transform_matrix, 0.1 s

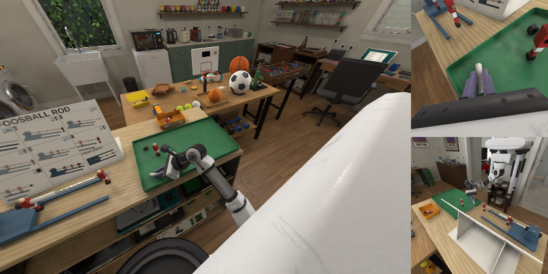R 631 -72 23, 46 65 -60, 82 -58 0, 13. Base. Camera 237 -49 557, 59 -43 -68, -59 -81 0
matrix: 0.349 0.817 0.460 0.631 0.493 -0.577 0.651 -0.072 0.797 0.000 -0.603 0.023; gripper: 0.013
base: 0.000 0.000 0.000

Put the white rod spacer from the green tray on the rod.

matrix: 0.349 0.817 0.459 0.631 0.493 -0.577 0.651 -0.072 0.797 -0.001 -0.604 0.032; gripper: 0.000
